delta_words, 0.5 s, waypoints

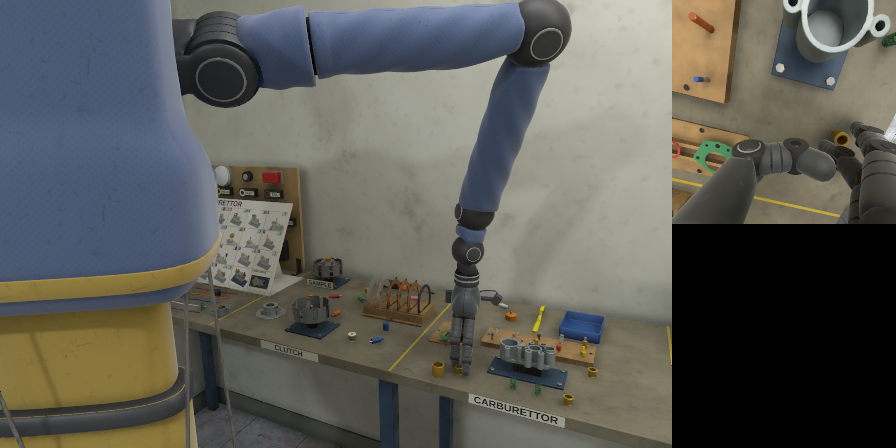R 302 603 1149, -1 100 3, -35 3 -94, 23, tips 0 31 122, 15 95 176, -15 58 178. Base. Camera 632, -1 22 97, 100 4 0

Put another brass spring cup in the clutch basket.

R right 2 up 2 away 1t500500501i500499500m500500500
